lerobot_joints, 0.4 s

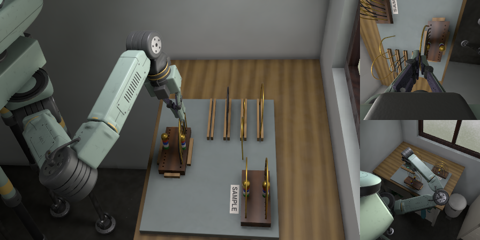R joints 40 104 -64 127 -76 97 -19, 578 175 200, 23 8 -97, -91 -34 -24, 2. Torso joints 555. Base. Camera 1046 -574 1126, -36 57 -74, 90 43 -10
{"j1.pos": 39.7, "j2.pos": 104.2, "j3.pos": -63.5, "j4.pos": 126.9, "j5.pos": -75.9, "j6.pos": 97.1, "j7.pos": -19.1, "grip.pos": 2, "t1.pos": 555.2, "forward.pos": 0.0, "left.pos": 0.0, "turn_left.pos": 0.0}

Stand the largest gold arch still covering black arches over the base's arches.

{"j1.pos": 39.8, "j2.pos": 104.0, "j3.pos": -64.0, "j4.pos": 127.3, "j5.pos": -76.1, "j6.pos": 97.0, "j7.pos": -18.5, "grip.pos": 0, "t1.pos": 555.2, "forward.pos": 0.0, "left.pos": 0.0, "turn_left.pos": 0.0}
